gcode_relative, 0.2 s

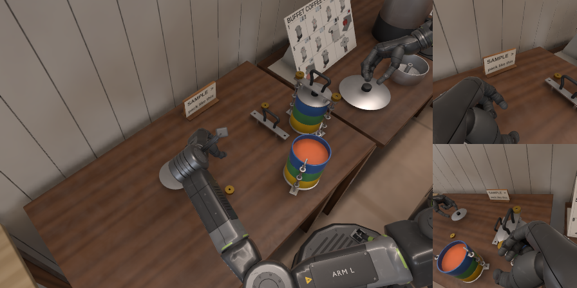R 359 -138 271, -17 74 -65, 98 7 -17, 20, tips 15 29 124, 21 65 125, 4 64 125, -12 65 121, -27 68 110. L 567 276 134, -18 -58 -79, -96 29 0, 24, tips 15 -19 124, 16 -74 125, 6 -44 74, -10 -40 65, -21 -39 59. Base. Camera 181 647 883, 43 -40 -81, -70 -72 -1

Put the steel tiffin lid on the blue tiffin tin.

T1 G91 G1 X0.0 Y0.0 Z0.0 A0.0 B0.0 C0.0 S20.7
T2 G91 G1 X24.2 Y32.4 Z-14.3 A0.4 B-2.3 C5.2 S27.5
T2 M100 (thumb) 0.4 6.9 1.7
T2 M100 (index) -0.6 -7.6 1.4
T2 M100 (middle) 0.0 0.1 1.8
